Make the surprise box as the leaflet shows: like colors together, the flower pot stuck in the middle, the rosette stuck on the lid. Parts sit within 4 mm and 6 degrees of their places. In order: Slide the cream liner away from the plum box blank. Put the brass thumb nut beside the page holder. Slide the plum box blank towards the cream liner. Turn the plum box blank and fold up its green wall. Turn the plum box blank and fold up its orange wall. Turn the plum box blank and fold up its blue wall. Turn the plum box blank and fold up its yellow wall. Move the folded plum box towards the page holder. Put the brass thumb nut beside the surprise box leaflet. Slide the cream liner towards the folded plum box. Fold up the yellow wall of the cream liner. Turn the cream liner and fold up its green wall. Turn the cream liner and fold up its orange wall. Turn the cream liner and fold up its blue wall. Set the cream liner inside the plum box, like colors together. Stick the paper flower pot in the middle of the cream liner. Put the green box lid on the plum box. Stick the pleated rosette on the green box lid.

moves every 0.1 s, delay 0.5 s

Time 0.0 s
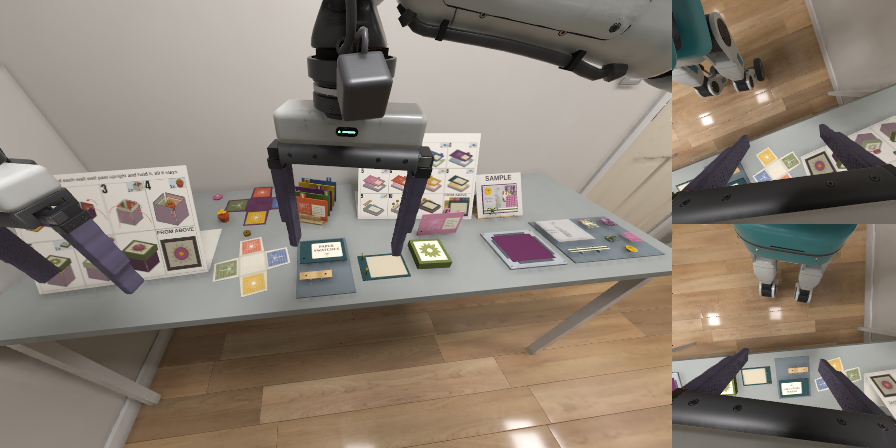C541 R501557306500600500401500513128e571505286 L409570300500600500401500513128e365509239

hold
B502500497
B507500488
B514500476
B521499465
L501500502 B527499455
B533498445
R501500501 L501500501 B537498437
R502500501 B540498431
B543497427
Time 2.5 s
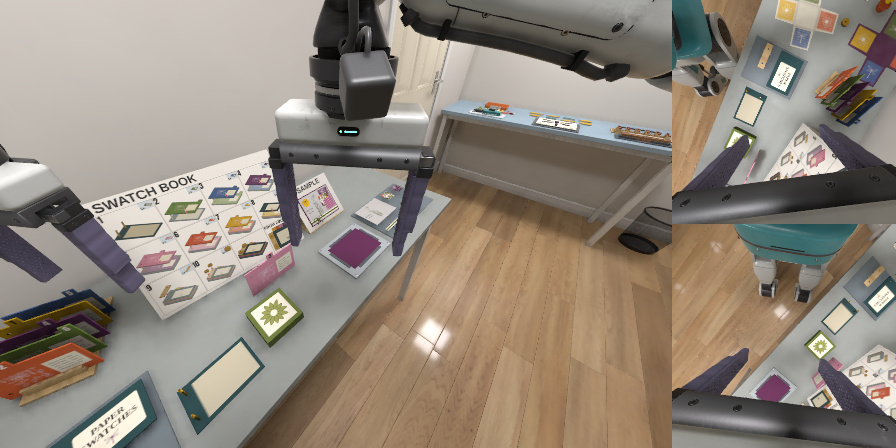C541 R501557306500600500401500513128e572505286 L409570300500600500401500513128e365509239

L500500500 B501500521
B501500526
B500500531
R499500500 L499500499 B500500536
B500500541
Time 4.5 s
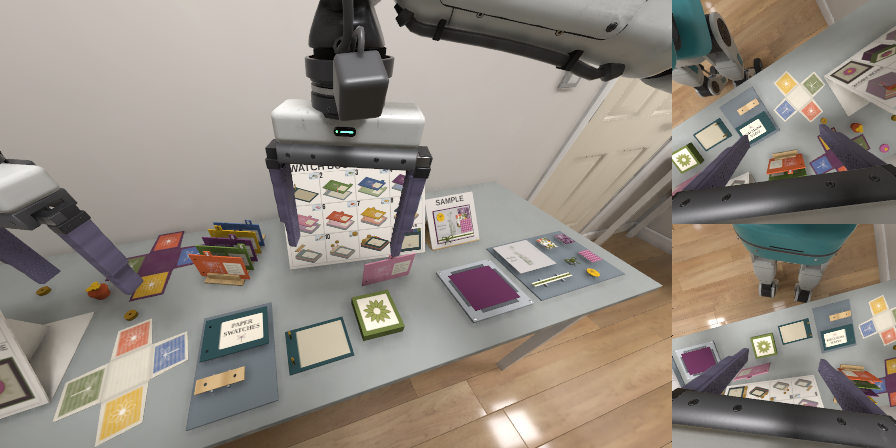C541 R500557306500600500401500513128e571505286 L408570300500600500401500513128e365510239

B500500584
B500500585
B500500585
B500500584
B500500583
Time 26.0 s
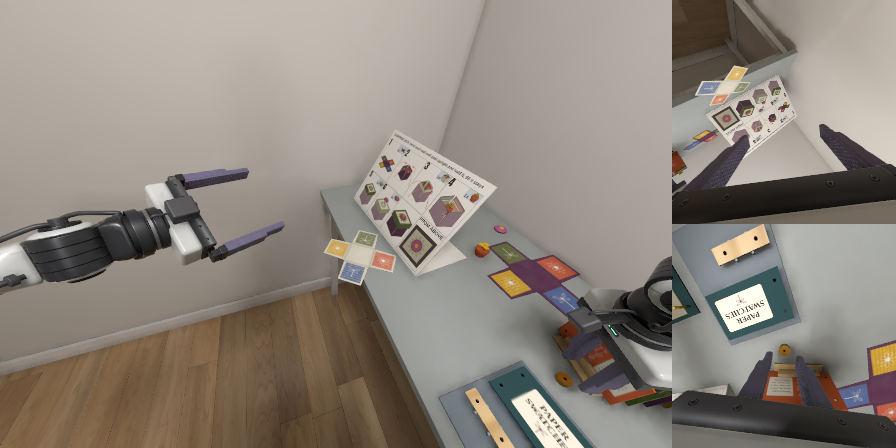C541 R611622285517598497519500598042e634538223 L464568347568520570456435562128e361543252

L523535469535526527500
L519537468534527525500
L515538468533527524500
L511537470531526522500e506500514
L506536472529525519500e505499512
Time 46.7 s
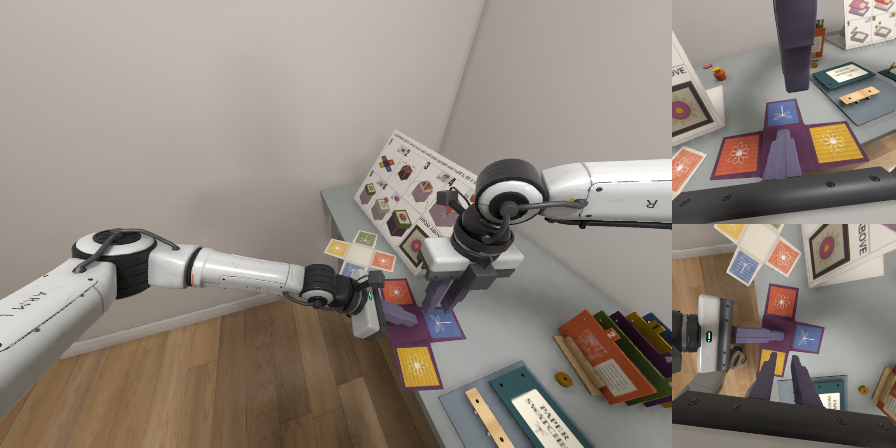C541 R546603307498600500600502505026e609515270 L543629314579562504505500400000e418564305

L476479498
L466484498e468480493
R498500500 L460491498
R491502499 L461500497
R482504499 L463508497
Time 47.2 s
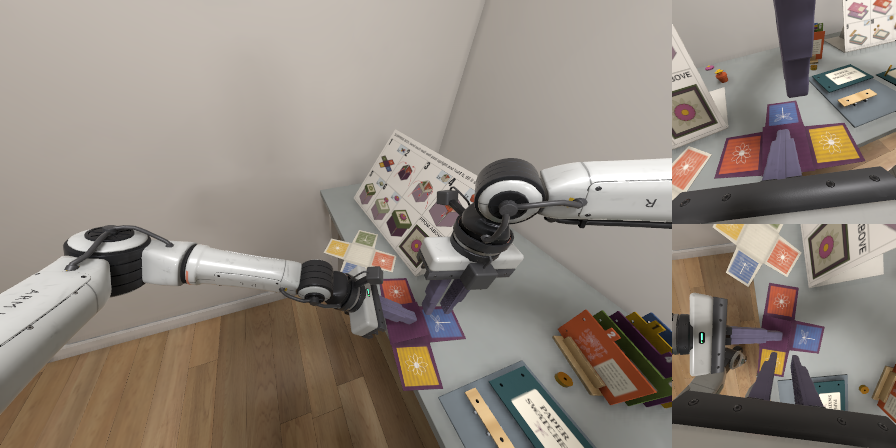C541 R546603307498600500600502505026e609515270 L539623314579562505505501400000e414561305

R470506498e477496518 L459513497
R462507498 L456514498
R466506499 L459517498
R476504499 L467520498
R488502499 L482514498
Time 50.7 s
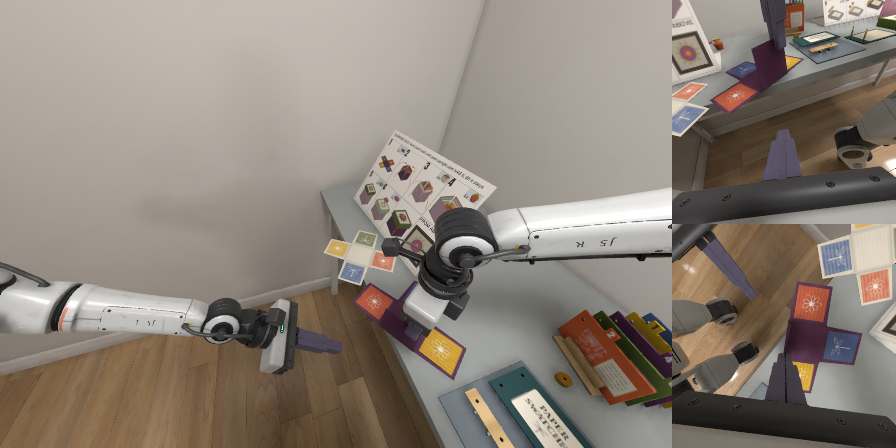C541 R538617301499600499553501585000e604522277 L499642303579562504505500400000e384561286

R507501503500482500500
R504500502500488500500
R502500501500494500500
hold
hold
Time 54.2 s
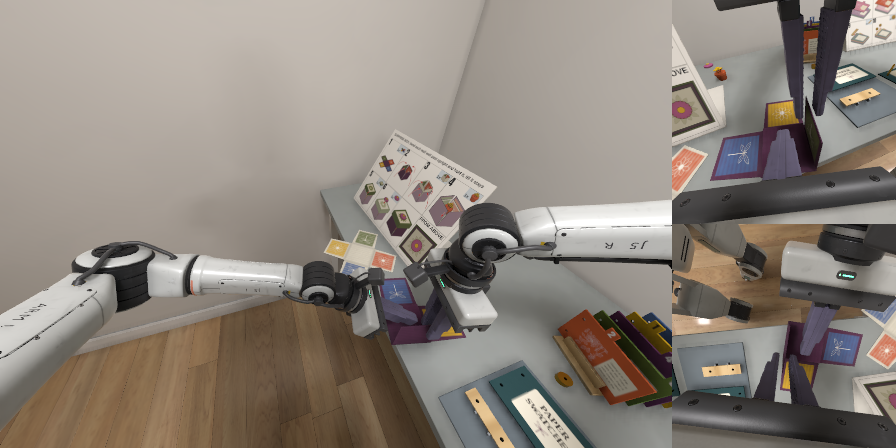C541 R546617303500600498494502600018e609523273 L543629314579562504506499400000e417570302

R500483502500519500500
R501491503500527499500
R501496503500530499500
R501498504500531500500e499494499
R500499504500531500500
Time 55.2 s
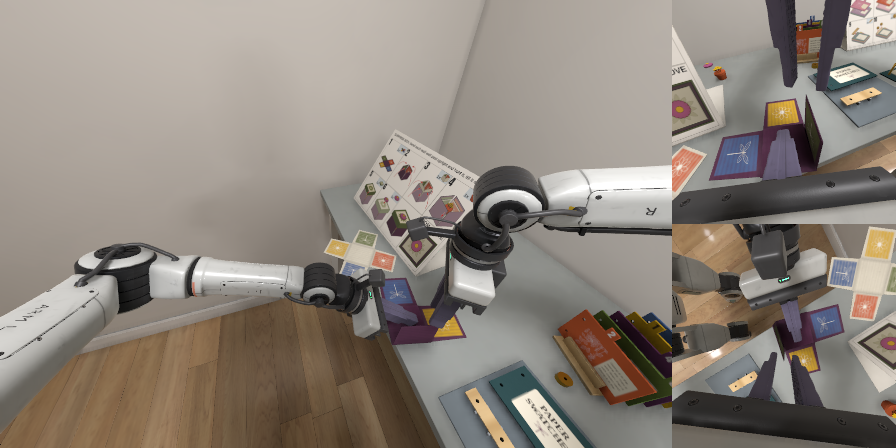C541 R546605305499600499549501587026e609515270 L543629314579562504506500400000e417570302

R500498503500529500500 L497491500
R500499503500527500500 L493483500
R501499502500521500500 L485480499
R501499502500513500500 L476480499
R500500501500506500500 L467484498
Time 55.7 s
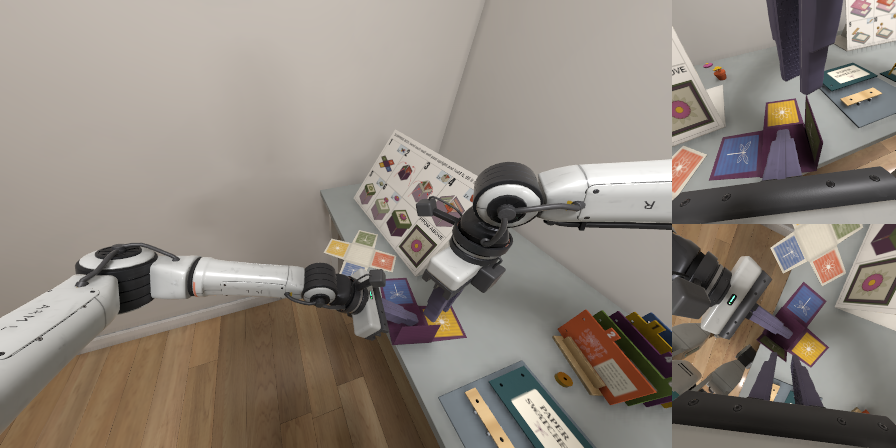C541 R546604307499600499590501544026e608513270 L543629314579562504506500400000e417570302

R498501500 L460491497e463485488
R491502499 L460500497e465486486
R482503499501500500500 L463507498
R470505499 L460512497
R461507498e470497522 L456515497
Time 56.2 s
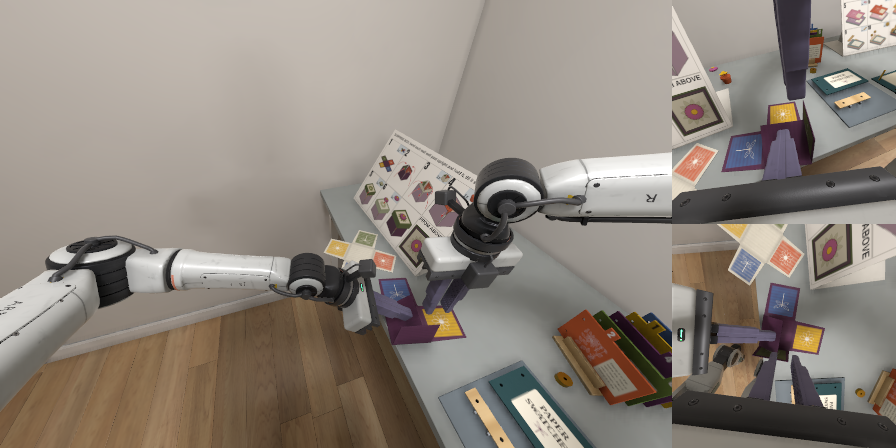C541 R547603308499600500600501507026e607512270 L535620314579562505506500400000e406564300

R466507497e471498519 L458518497
R476504498 L467519497
R489502499 L482513498
hold
R500500500
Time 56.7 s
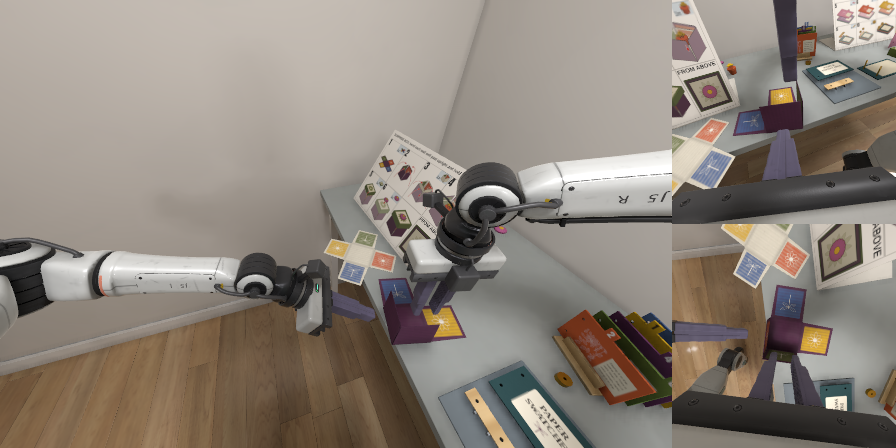C541 R536605308499600501600501506026e598511277 L512622312579562505506500400000e387559290

hold
R500501500 L500501500
R502505501 L499506497
R505511501499500500500 L499513492
R505517501 L499522486
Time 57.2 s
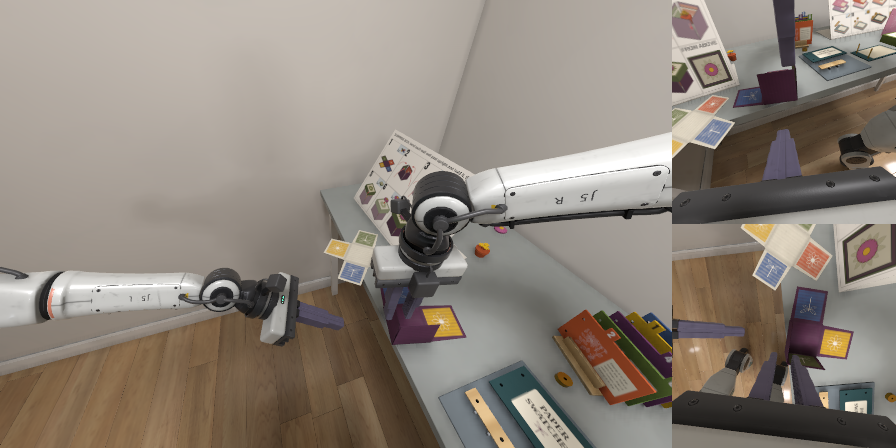C541 R528607307499600501600501506026e593511280 L500628312579561505506500400000e382559284

R503521500 L499527483
R501518500 L498523485
R500512500500500501474 L498516490
R500506500 L499509495e501501501
hold
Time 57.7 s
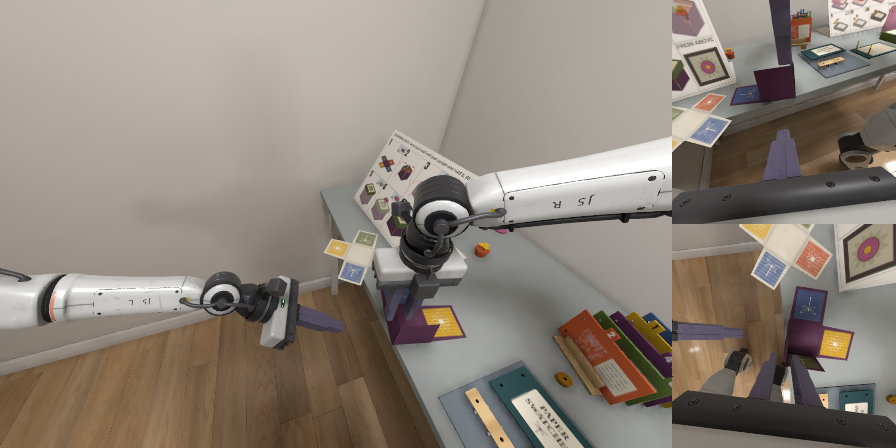C541 R529610307499600500600501506026e594514281 L500632309579561504506500400000e382562284

hold
hold
hold
hold
R500499499500497500500
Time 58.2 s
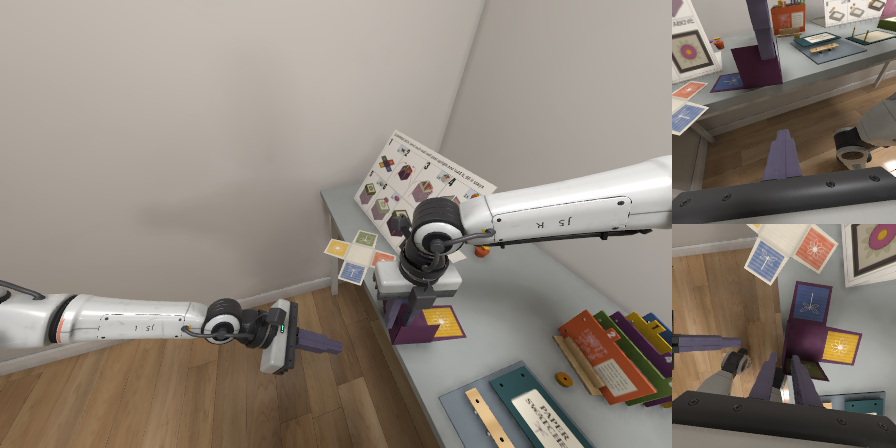C541 R530617307498600499600502506026e594517282 L499642303579561505506499400000e382565283

R501499497500493500500
R503499495500486500500
R505500494500479500500
R507500493500475500500
R509500493500473500500e507498495
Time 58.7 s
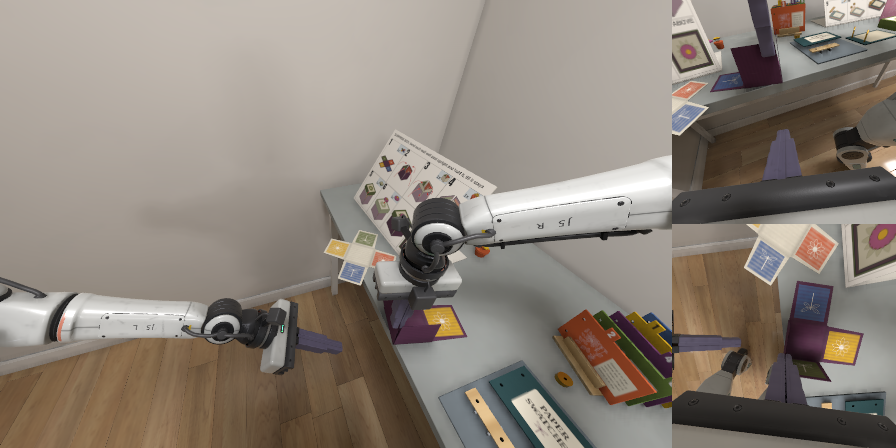C541 R530617307498600500600502507000e594517282 L499642303579562504506500400000e383564283

R509500493500472500500
R510500494500472500500
R512500496500472500500
R512500498500472500500
R511500498500472500500
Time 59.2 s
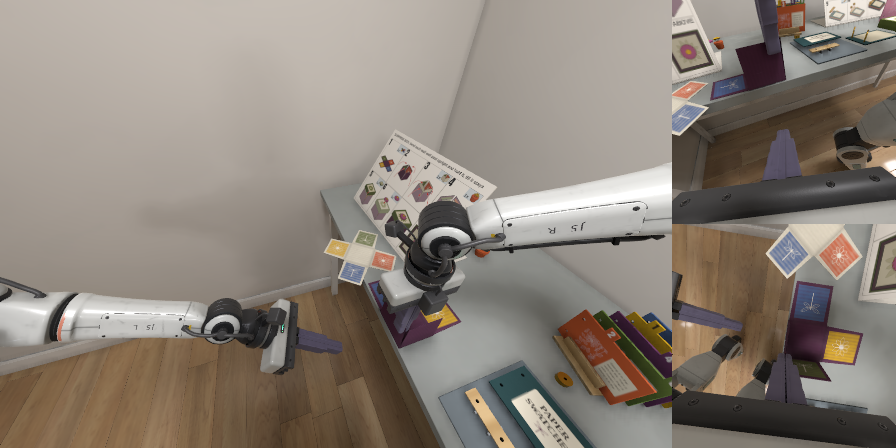C541 R532617304498600499591502541000e597517280 L500642303579562504506500400000e383564283

R512500499500472499500
R512500501500471499500
R511500503500472500500e506500495
R510500504500474500500
R509500504500476500500
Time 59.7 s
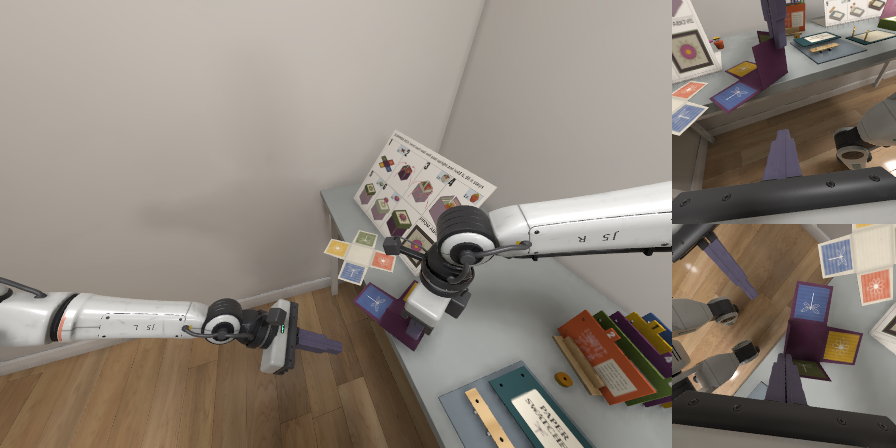C541 R538617302499600498557502582000e603519277 L499642303579562504506500400000e383565283

R507501503500482500500
R504501502500489500500
R502500501500495500500
hold
hold
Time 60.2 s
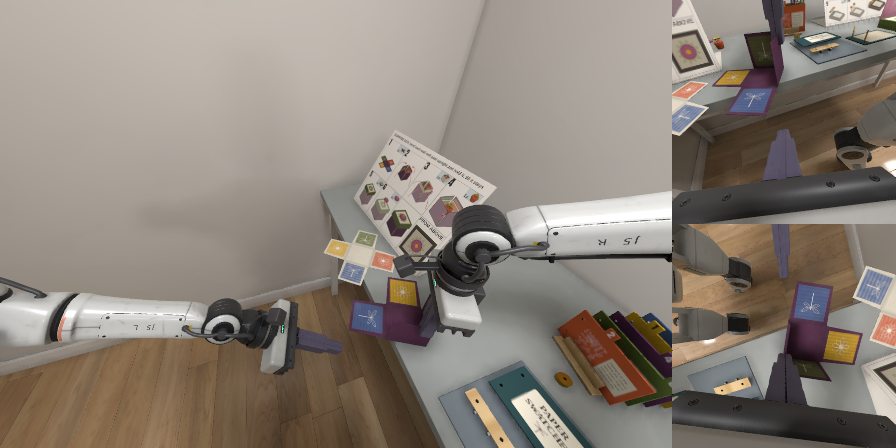C541 R545617303500600498505502600000e607520274 L500642304579562504506500400000e383565283

hold
L509499501
L518499501501500500500
L521499501
L519498502
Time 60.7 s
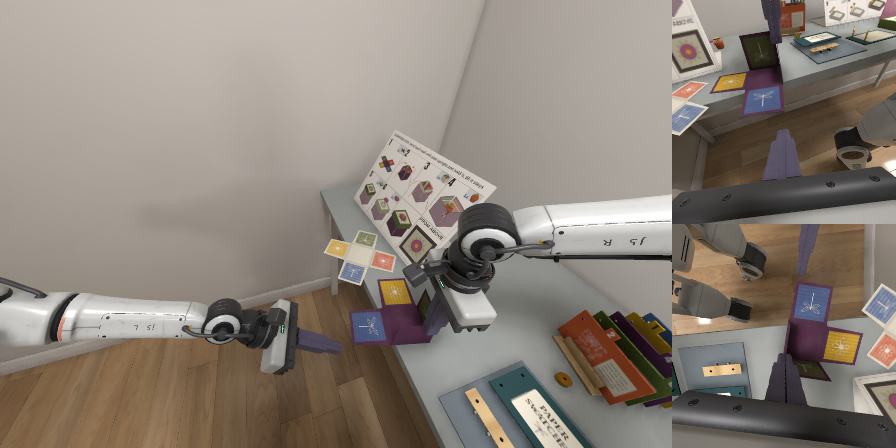C541 R546617303500600498494502600000e607520273 L499642303579562504506500400000e383565283

L510491501
L501483500
L500476500
L504472501
L509472501
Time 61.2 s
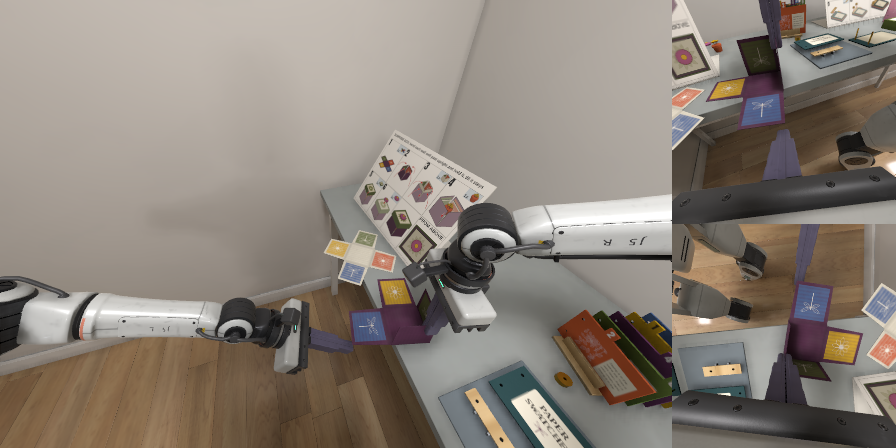C541 R546617303500600498494502600000e607520273 L508641304579562505506500400000e388569286

L514474501e507493510
L520477501
L524482502
L527487504
L528492506
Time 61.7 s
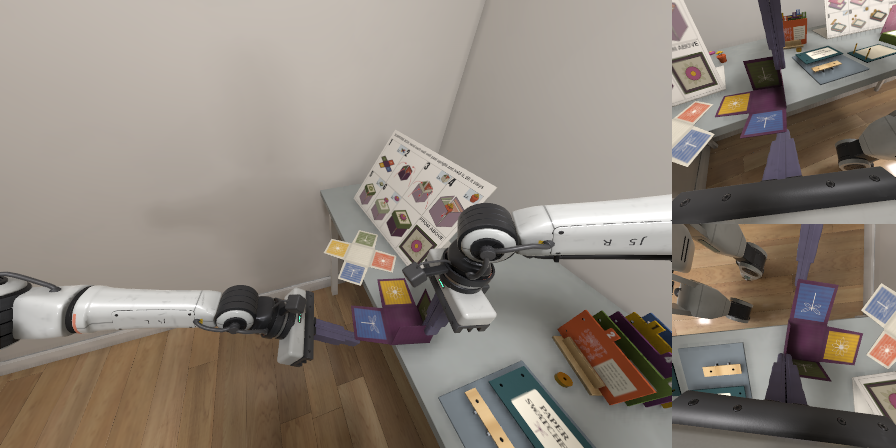C541 R546617303500600498494502600000e607520273 L510629304579562505506500400000e386566286

L527498506
L526502506
L525507507
L524510507
L520511510e522503509
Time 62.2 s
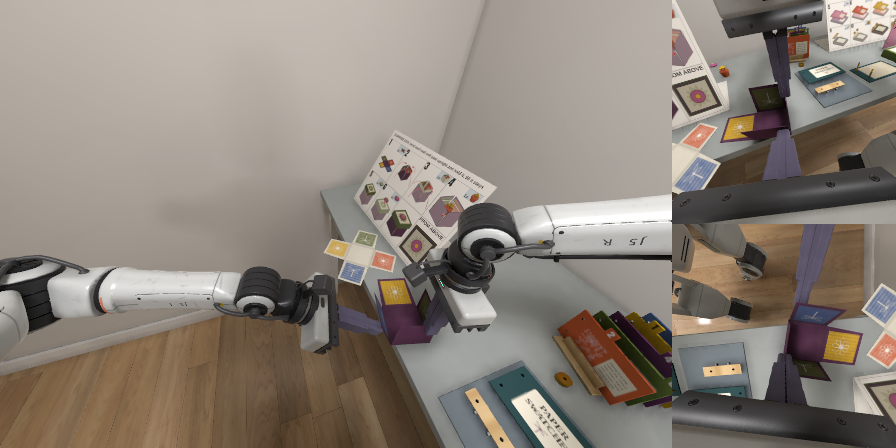C541 R546617303500600498494502600000e607520273 L523620306579562505506500400000e396567294

L516511513e518500508
L513510513e516502505
R500500500500500500518 L512510510
L510510505
L508509502
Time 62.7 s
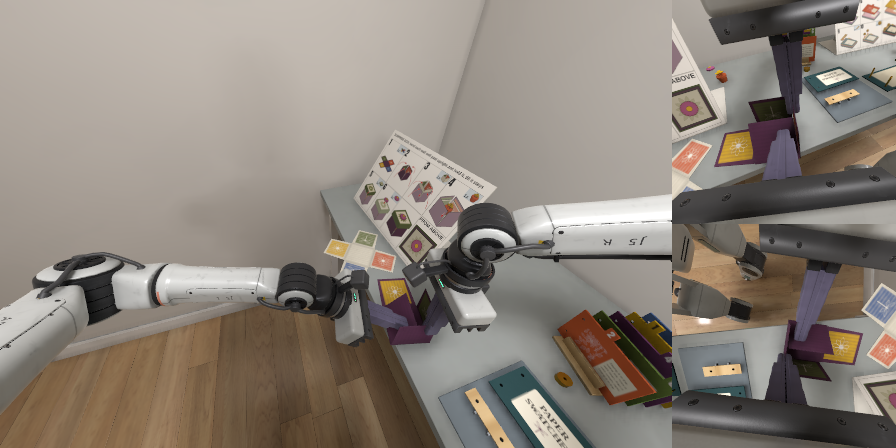C541 R546617303500600498494502600000e607520273 L537623310579562505506500400000e410571299

hold
R500497500
R500489500
R500481500500500500508
R500476500500504500500
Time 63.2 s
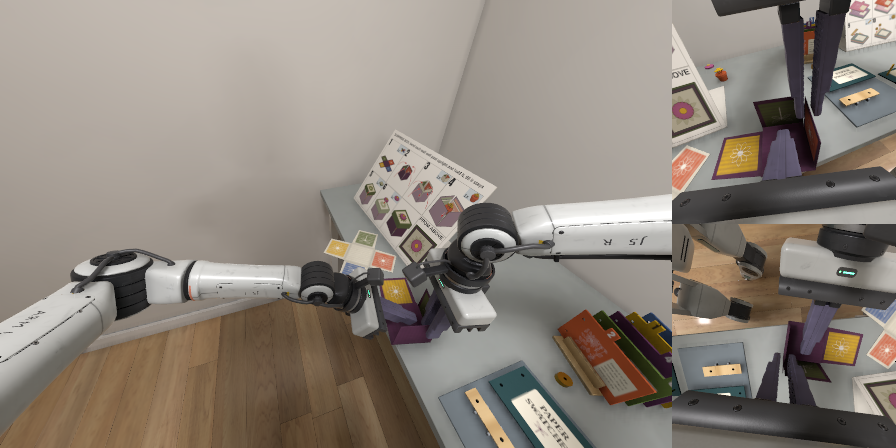C541 R546617303500600498494502600018e607520273 L543629314579561505506500400000e417573300

R500476501500509500500
R500483502500518500500e499488496
R500492503500527500500e497490498
R501497503500531500500 L500501500
R501498504500532500500
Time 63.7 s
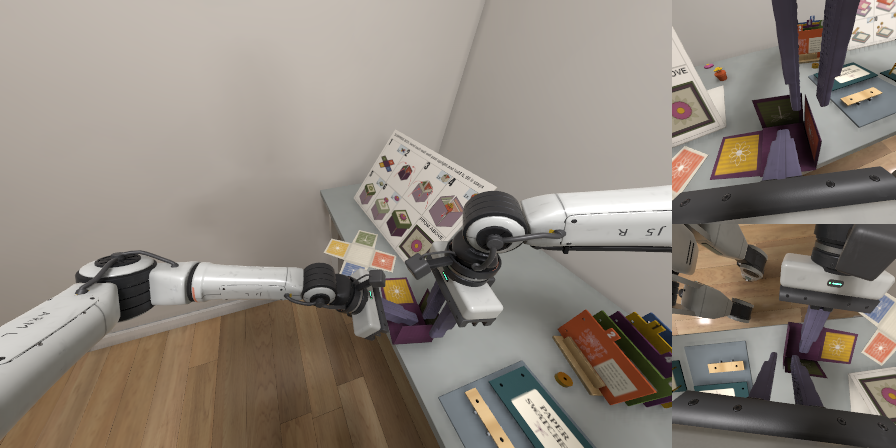C541 R546610303500600499497501600026e608517271 L543629314579561505506500400000e417573300

R501499503500531500500
R500499503500531500500
R500498503500531500500
R501498504500531500500e496493500 L500498500
R501499504500531500500 L498491500
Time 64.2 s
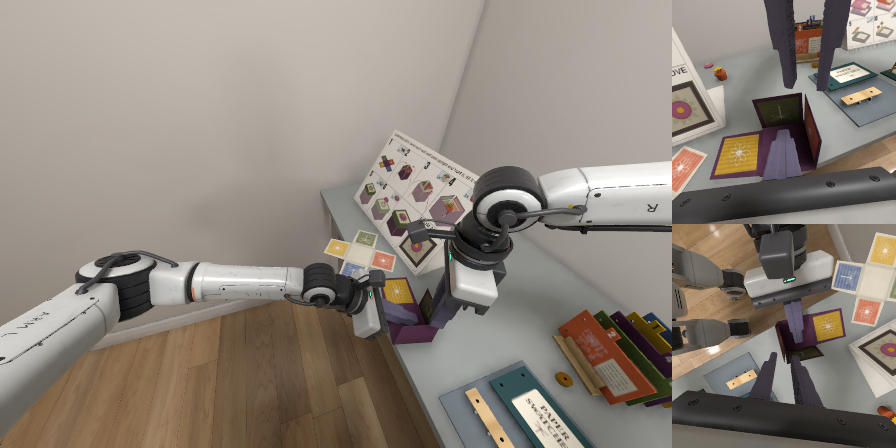C541 R546605305499600499544501590026e608513270 L543629314579562505506500400000e417573300

R500499503500531500500 L493483500
R501499502500530500500 L485479499
R501498503500528500500 L476479499
R500499502500521500500 L466484498
R498500501500513500500 L460491497
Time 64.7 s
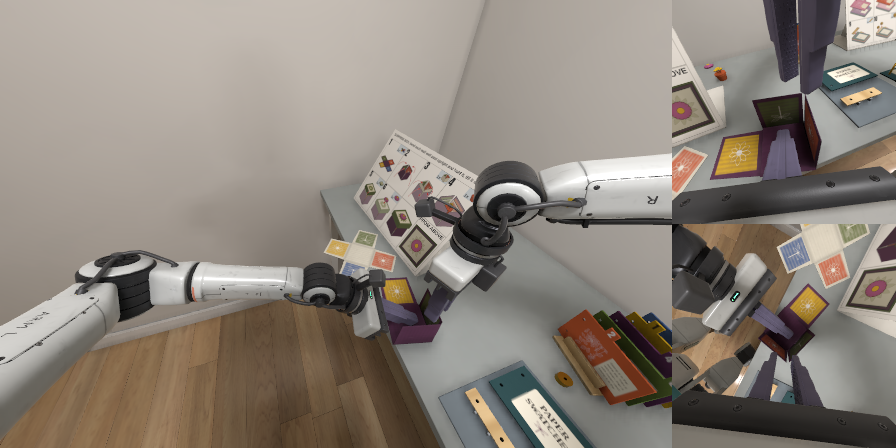C541 R546604307499600499587502550026e607510270 L543627314579562505506500400000e416573301

R491501500500506500500 L461500497e466487486
R482503500 L463508497
R470506499500500500500e477496517 L459512498
R462508498e470496521 L455515497
R466506497 L459518497
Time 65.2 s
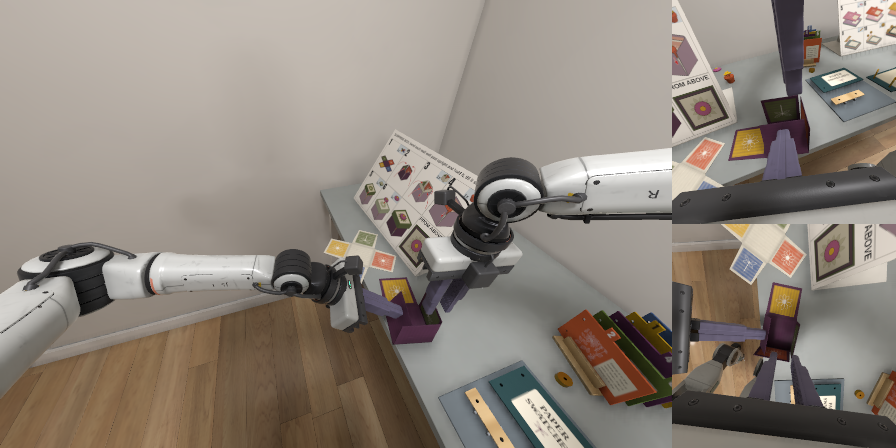C541 R546603308498600500600502507026e606509270 L528618314579562505506501400000e401566297

R476504498 L467520498
R488502499 L482513499
R497501500 L494504500
L500500500500501501500
hold
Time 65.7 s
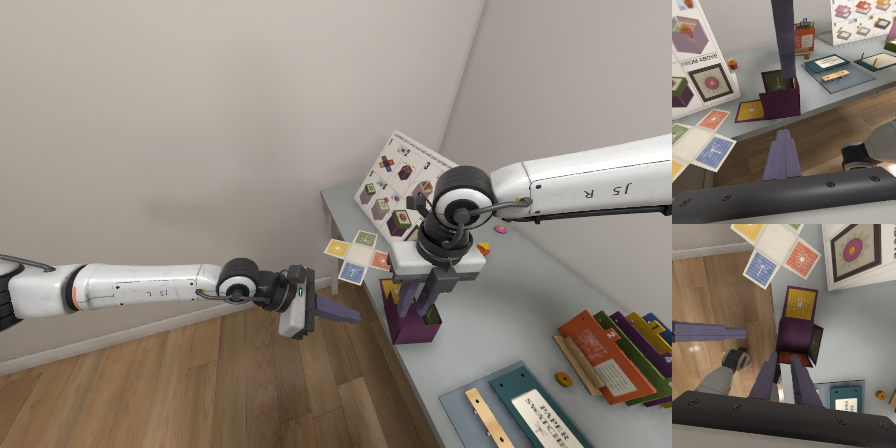C541 R531606307499600500600501506026e594508279 L505625312579561505506500400000e384561286

hold
R502505500 L500506496
R504511500 L500514491
R505518500 L499522485
R504522500 L498527483
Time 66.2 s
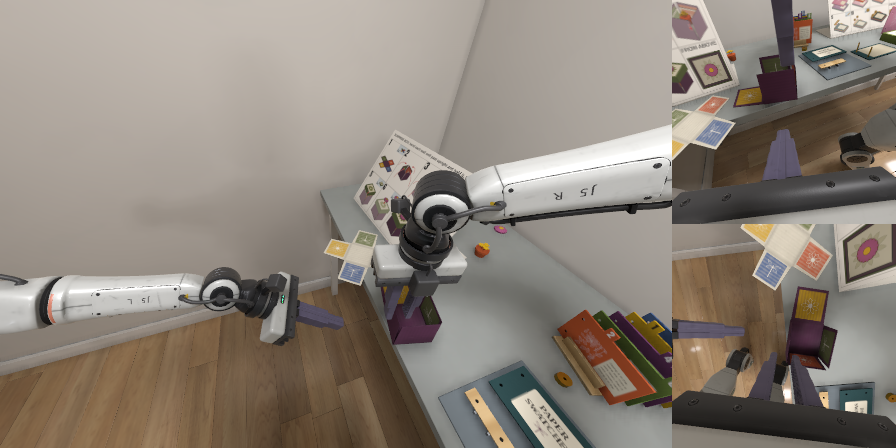C541 R528607307498600500600502506026e592508280 L500628312578562505505500400000e381562283

R502518500 L498524485
R500512500500500500474 L499517489
L499509494
R500501500
hold
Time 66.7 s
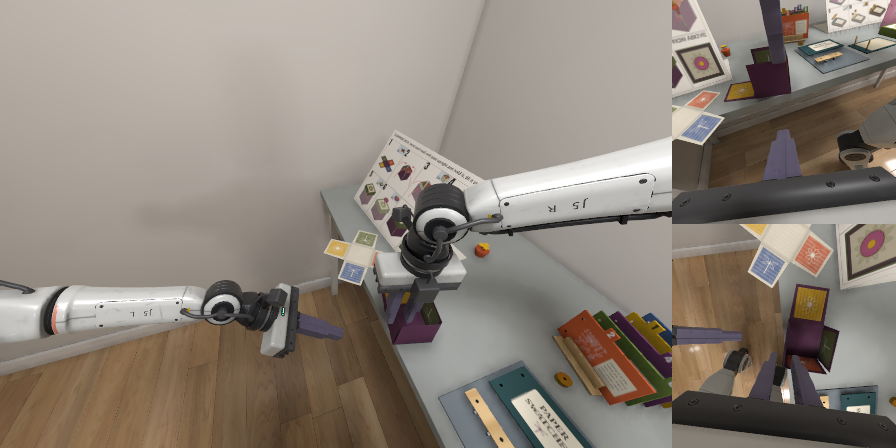C541 R530614307498600500600502506026e592512281 L500637306578562504505500400000e382565281

hold
hold
hold
R501500499500497500500
R502500498500492500500
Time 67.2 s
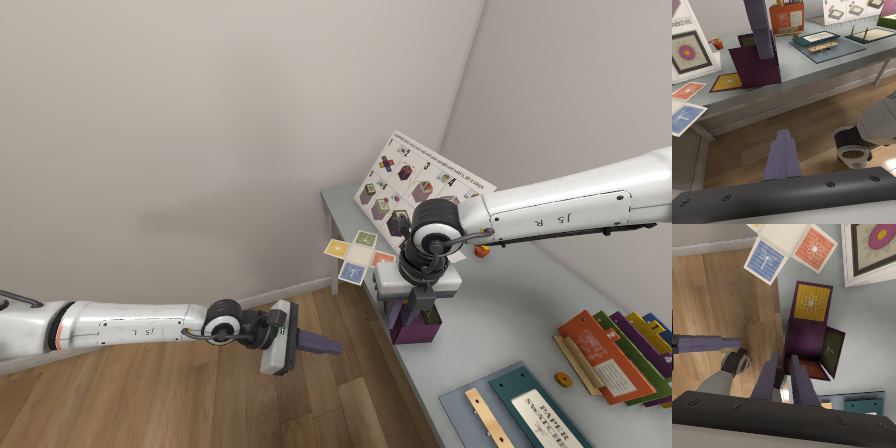C541 R530617307498600500600502506001e592514282 L499642303578562505505500400000e382568280

R503499495500485500500
R505499493500479500500
R507500493500475500500
R509500493500473500500e508500495
R510500493500472500500e509499494
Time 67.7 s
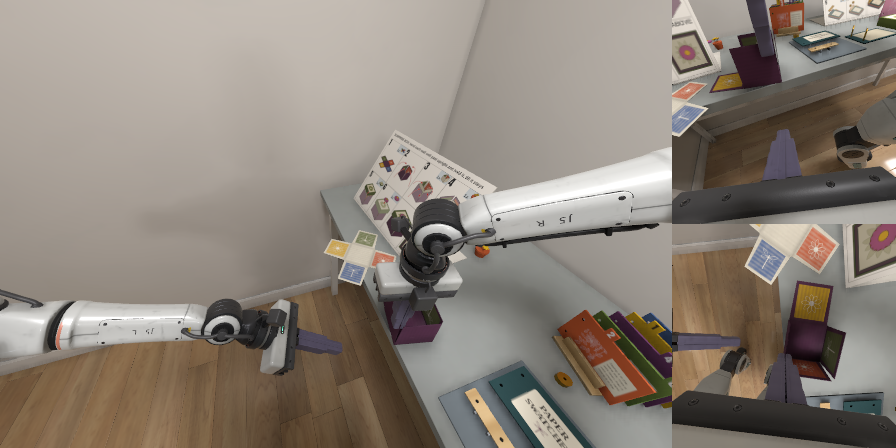C541 R530617307498600499599502512000e592514282 L499642303578562505505500400000e382568280

R510500494500472500500
R511500496500472500500
R511500497500472500500
R511500498500472500500
R511500500500472500500
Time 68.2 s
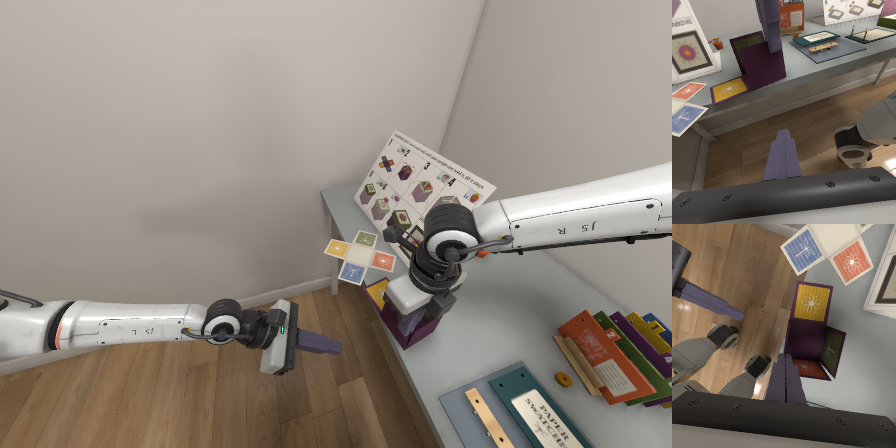C541 R534617303499600499583502556000e597514279 L499642303578562505505500400000e382568280

R511500502500472500500
R511500502500472500500e506501495
R510500503500474500500e504500496
R509501504500477500500
R507501503500483500500
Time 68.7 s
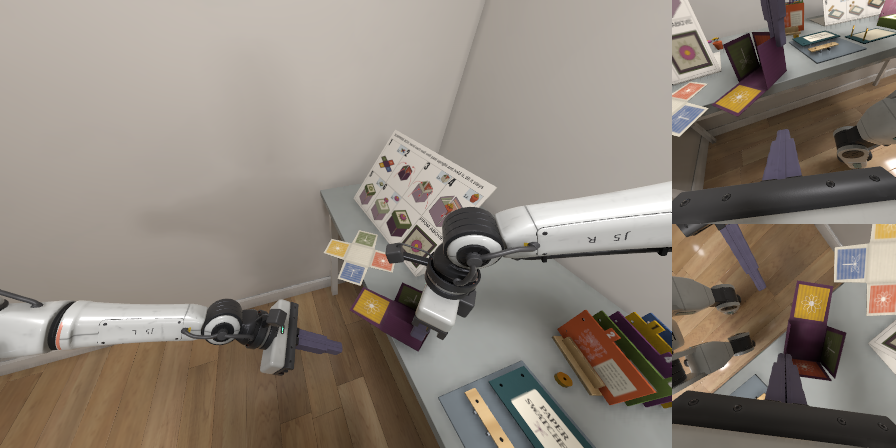C541 R540617301499600499543502590000e603516276 L499642303578562505505500400000e382568280

R504500502500489500500
R501500501500494499500
hold
R500500500
hold
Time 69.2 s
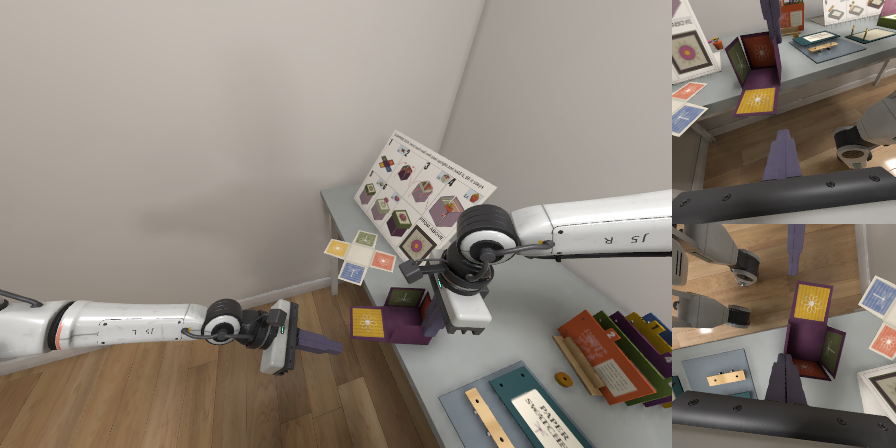C541 R545617303499600498497502600000e606518273 L499642303578562505505500400000e382568280

L502500500
L509500501499499499500
L517500501
L520499501
L519498501
L510491501e505500505
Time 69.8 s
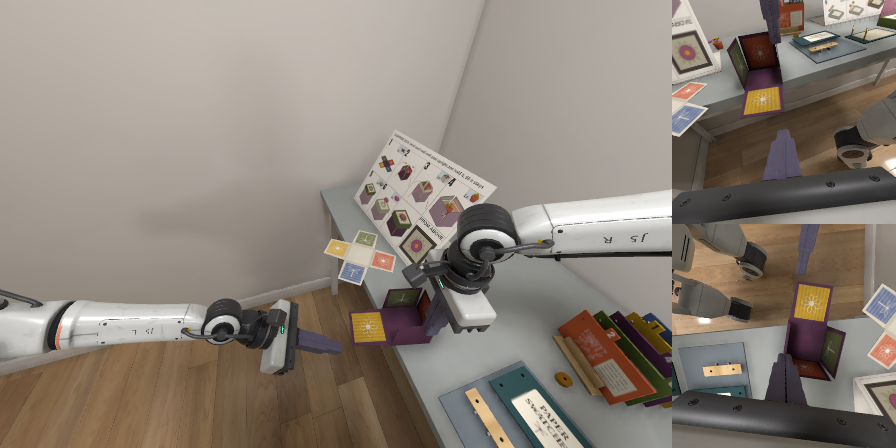C541 R546617303500600498494502600000e606518274 L499642303578562505505500400000e382568280

L501483500e497492502
L500476500e494490501
L504472500
L510472501
L514474501
